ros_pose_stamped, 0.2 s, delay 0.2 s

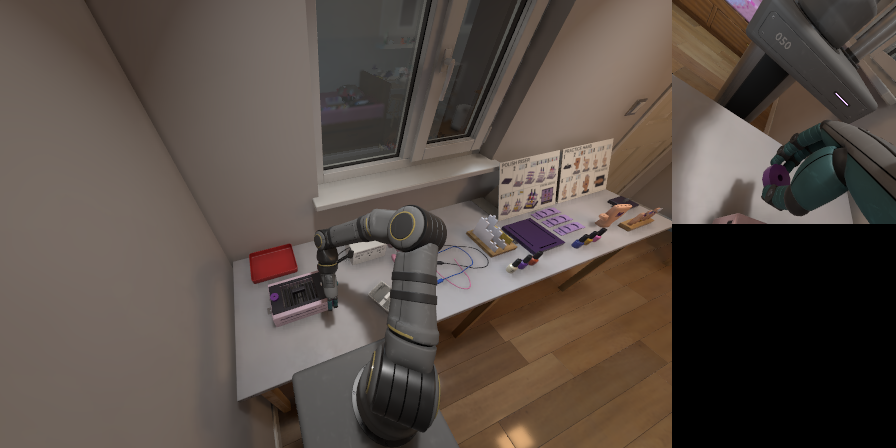R 356 25 119, 1 -1 -100, -95 30 -1, 20, tips 12 24 104, 20 54 105, 5 57 105. Base. Camera 17 131 820, 68 -24 -70, -33 -94 0
pose: {position: {x: 0.3555, y: 0.0246, z: 0.1189}, orientation: {x: -0.592, y: 0.806, z: -0.004, w: 0.001}}
gripper: {position: 0.0195}
thumb: {thumb_x: 0.0118, thumb_y: 0.0236, thumb_z: 0.1041}
index: {index_x: 0.0200, index_y: 0.0541, index_z: 0.1053}
middle: {middle_x: 0.0048, middle_y: 0.0574, middle_z: 0.1055}
base: {forward: 0.0000, left: 0.0000, turn_left: 0.000}

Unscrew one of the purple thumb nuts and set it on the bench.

pose: {position: {x: 0.3144, y: 0.0198, z: 0.0404}, orientation: {x: -0.525, y: 0.851, z: -0.001, w: -0.002}}
gripper: {position: 0.0043}
thumb: {thumb_x: 0.0138, thumb_y: 0.0421, thumb_z: 0.0981}
index: {index_x: 0.0188, index_y: 0.0448, index_z: 0.1026}
middle: {middle_x: 0.0047, middle_y: 0.0483, middle_z: 0.1023}
base: {forward: 0.0001, left: 0.0001, turn_left: -0.001}
